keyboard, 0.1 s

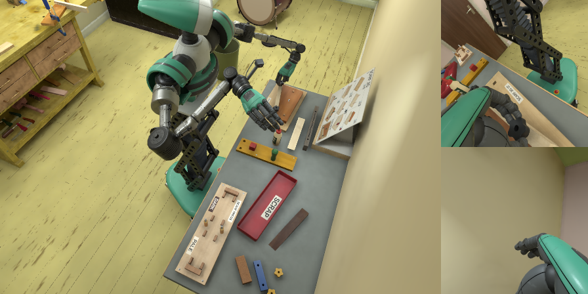R 184 764 672, 67 57 -47, -1 -63 -78, 96, tips 15 -12 123, 21 106 124, 4 106 125, -13 107 122, -28 104 102. L 376 1281 1439, 0 100 0, 70 0 71, 28, tips 16 -25 124, 24 -68 125, 6 -68 125, -10 -43 56, -22 -41 51. Base. Camera 1375, 0 81 59, 100 0 0

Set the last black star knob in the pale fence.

L> q3 x14 thumb 1 5 1 index 0 -3 1 middle 0 -3 1
